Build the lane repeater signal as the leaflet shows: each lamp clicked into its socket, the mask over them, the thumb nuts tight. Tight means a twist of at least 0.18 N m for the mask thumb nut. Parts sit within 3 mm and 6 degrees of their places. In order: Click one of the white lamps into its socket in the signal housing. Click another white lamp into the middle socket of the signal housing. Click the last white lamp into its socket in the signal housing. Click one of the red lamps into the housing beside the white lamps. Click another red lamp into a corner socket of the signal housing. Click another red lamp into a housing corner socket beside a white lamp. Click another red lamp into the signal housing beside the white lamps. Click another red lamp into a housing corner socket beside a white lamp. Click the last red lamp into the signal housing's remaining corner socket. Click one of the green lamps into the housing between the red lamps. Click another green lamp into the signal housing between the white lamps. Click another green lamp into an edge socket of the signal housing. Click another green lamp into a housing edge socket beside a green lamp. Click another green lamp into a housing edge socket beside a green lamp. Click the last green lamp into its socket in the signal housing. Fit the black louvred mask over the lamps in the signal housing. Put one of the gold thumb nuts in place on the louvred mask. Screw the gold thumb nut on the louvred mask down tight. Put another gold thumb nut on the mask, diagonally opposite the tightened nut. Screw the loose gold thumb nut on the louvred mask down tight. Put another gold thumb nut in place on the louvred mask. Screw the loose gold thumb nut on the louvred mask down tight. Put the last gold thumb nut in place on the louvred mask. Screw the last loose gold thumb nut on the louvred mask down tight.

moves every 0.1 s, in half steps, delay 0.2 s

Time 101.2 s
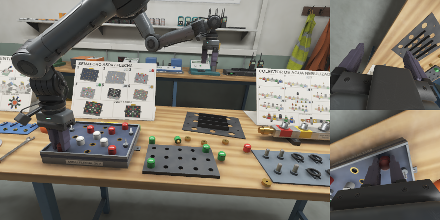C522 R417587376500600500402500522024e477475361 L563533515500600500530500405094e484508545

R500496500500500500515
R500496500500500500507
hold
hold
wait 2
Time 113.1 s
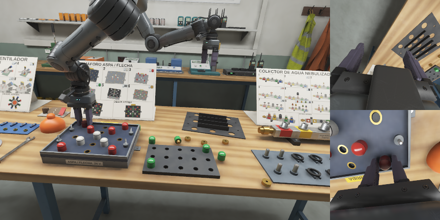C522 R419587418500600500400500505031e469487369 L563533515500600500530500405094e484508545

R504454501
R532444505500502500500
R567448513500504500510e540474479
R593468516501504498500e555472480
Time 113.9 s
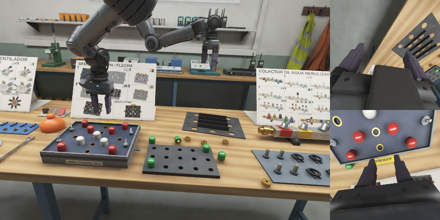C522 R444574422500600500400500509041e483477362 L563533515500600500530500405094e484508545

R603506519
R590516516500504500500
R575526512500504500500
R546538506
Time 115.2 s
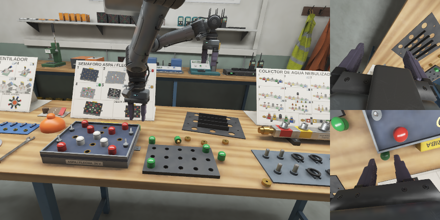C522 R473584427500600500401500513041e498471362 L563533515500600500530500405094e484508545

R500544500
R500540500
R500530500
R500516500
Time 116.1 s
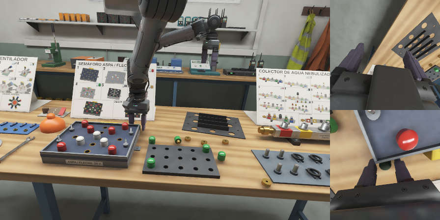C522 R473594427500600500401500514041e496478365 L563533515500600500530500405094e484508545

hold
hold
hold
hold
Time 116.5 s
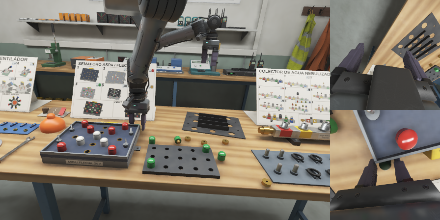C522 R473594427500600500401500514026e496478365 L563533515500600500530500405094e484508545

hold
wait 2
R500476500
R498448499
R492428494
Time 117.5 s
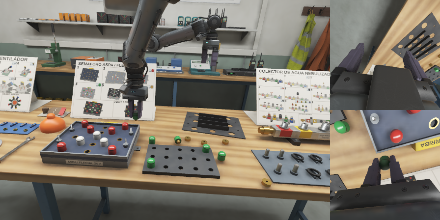C522 R470577425500600500401500516024e497467360 L563533515500600500530500405094e484508545

R459488475500532500500
R456494472500536500500
R451498468500536500500e484504500
R447500467500534500500
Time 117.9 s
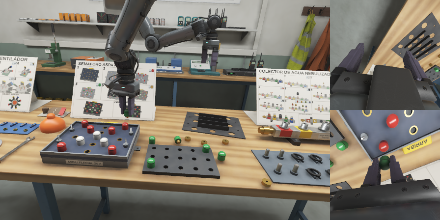C522 R461574419500600500407500538024e493465358 L563533515500600500530500405094e484508545

R450500470500534500500
R451502471500536500500
R456506472498534499500
R460508476500528500500
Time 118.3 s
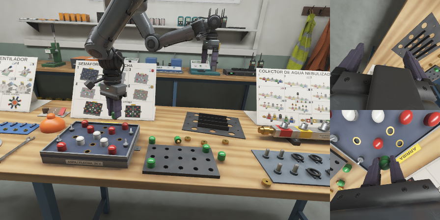C522 R450574412500600501421500561024e489466358 L563533515500600500530500405094e484508545

R465512480500524500500
R471524482499514502500
R476532486
R486522492
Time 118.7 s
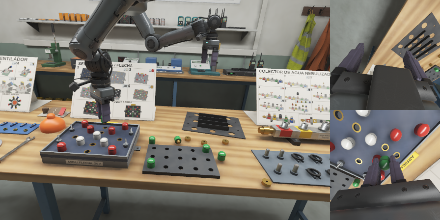C522 R442577408500600500433500574024e485469358 L563533515500600500530500405094e484508545

hold
hold
hold
hold
R500510500
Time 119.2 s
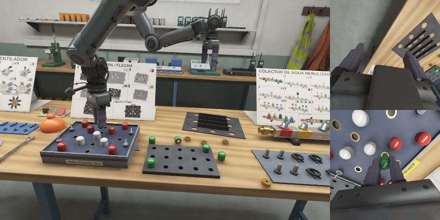C522 R440580406500600500433500574024e484470359 L563533515500600500530500405094e484508545

R502518501
R502520501
R500520500
R500520500
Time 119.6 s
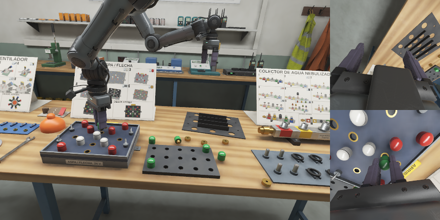C522 R440583407500600500433500574024e484472360 L563533515500600500530500405094e484508545

R500518500
R500516500
R500516500
hold
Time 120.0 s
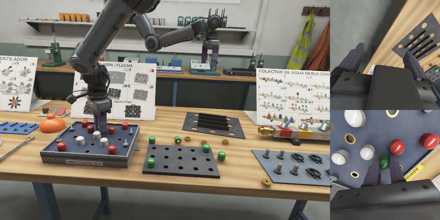C522 R440587406500600500433500574024e483473361 L563533515500600500530500405094e484508545

hold
R502504501
R502498501
R502496501
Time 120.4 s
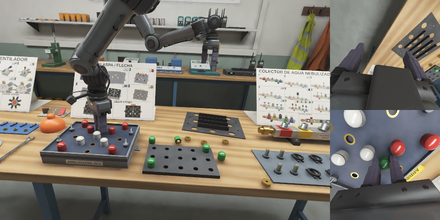C522 R440587406500600500433500574024e483474361 L563533515500600500530500405094e484508545

hold
hold
R502496501501500498514
R502496501501500498507
hold
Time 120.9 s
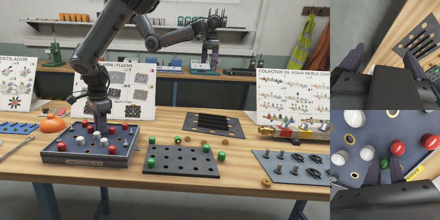C522 R440587406500600500433500574024e483473361 L563533515500600500530500405094e484508545

hold
hold
hold
R498498499
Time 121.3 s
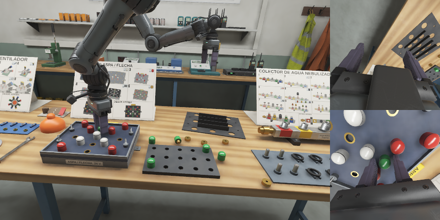C522 R440587407500600500433500574031e483473360 L563533515500600500530500405094e484508545

R498478499
R504456498
R531444497
R561446495500500500510
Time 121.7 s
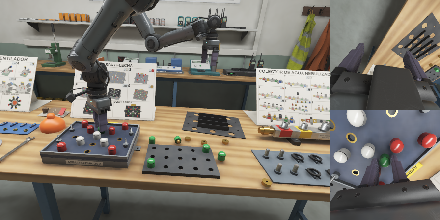C522 R440582406500600500433500574031e484470359 L563533515500600500530500405094e484508545

R587466494
R596486493
R600496494
R602500492
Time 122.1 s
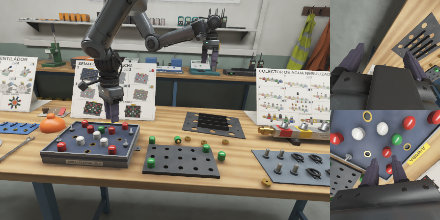C522 R457574405500600500433500574031e494457356 L563533515500600500530500405094e484508545

R601502489
R600506491
R586516492
R569526494
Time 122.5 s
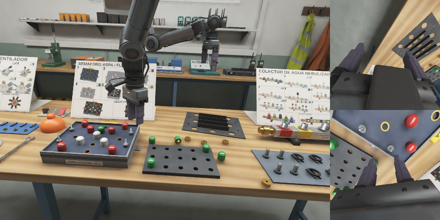C522 R480574403501600500433500574041e501446355 L563533515500600500530500405094e484508545

R541536497
R518542499
R504528501
hold
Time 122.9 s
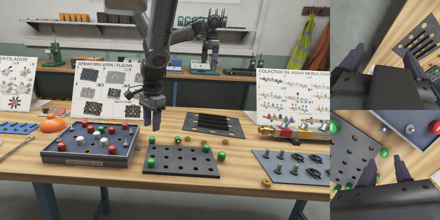C522 R490582402500600500433500574041e502449356 L563533515500600500530500405094e484508545

R501500498
hold
hold
hold
R500510500
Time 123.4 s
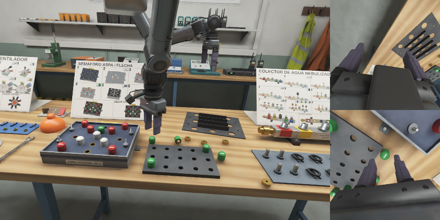C522 R490583402500600500433500574041e502450357 L563533515500600500530500405094e484508545

R500522500
R499536502
R498544499
R500540500
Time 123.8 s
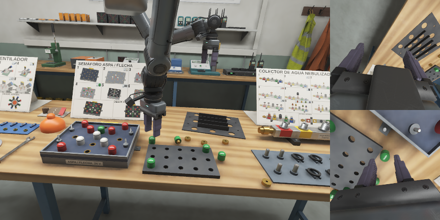C522 R490589402500600500433500574041e502454357 L563533515500600500530500405094e484508545

R500530500
R500516500
hold
hold
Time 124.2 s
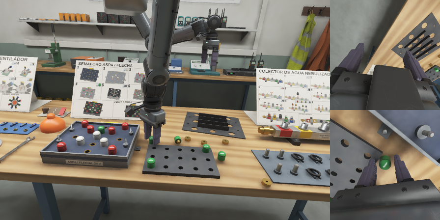C522 R490594402500600501433500574041e501460359 L563533515500600500530500405094e484508545

R501500498499500502460
hold
hold
hold
hold
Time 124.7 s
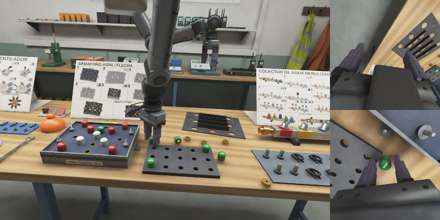C522 R490594402500600500433500574041e501460359 L563533515500600500530500405094e484508545

hold
hold
hold
R500478500
R500452500
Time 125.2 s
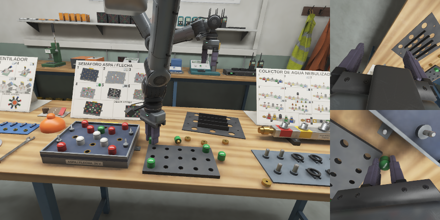C522 R490594402500600500433500574024e501460359 L563533515500600500530500405094e484508545

R494430498
R484420495
R457434486
R428456478
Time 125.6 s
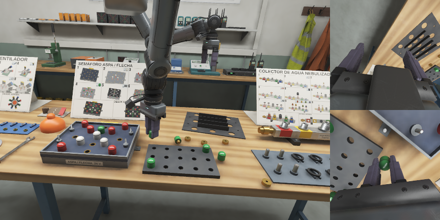C522 R489583402500600500433500574024e502448356 L563533515500600500530500405094e484508545

R412476472
R409488470
R409496470
R406500470
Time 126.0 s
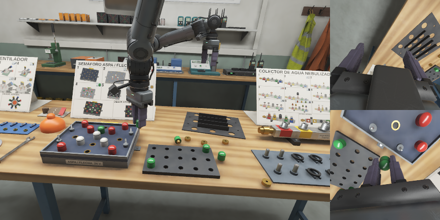C522 R474574397499600500433500574024e500444355 L563533515500600500530500405094e484508545

R406504470
R409506470
R417510472e471546505
R431516478
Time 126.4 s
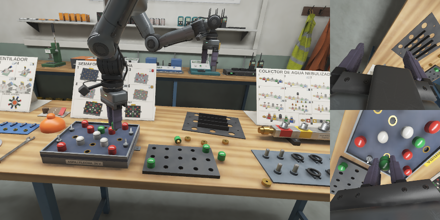C522 R451574389500600500433500574024e494452355 L563533515500600500530500405094e484508545

R454526486
R469530490
R485520496
hold
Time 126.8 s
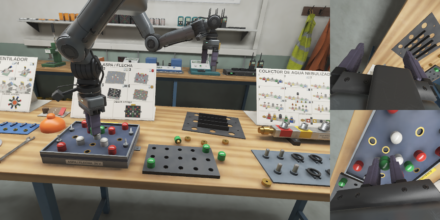C522 R440579386500600500433500574024e489461356 L563533515500600500530500405094e484508545

hold
hold
R502510501
R503520500
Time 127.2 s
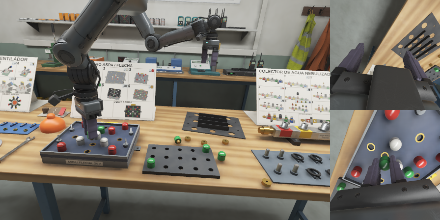C522 R439580385500600500433500574024e488461356 L563533515500600500530500405094e484508545

R501522498
R500520500
R499520502
R500518500498500499500
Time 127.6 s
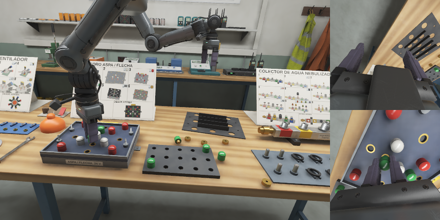C522 R439585385500600500433500574024e488464357 L563533515500600500530500405094e484508545

R501516498
R500516500
hold
hold
